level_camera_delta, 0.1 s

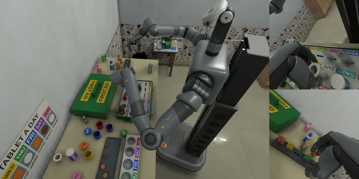R -13 638 1036, 0 100 0, -100 0 10, 44, tips 17 17 123, 26 76 124, 6 77 124, -13 40 66. L -16 732 655, -1 100 0, -73 0 -68, 35, tips 17 -20 123, 26 -71 124, 6 -71 125, -14 -42 56. Base. Camera 833, -2 73 69, 100 2 0

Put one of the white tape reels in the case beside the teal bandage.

R500500500500500500499t500500500i500500500m500500500r500500500 L499509499501500501485t501490498i500505499m500506499r500500500 B500500500
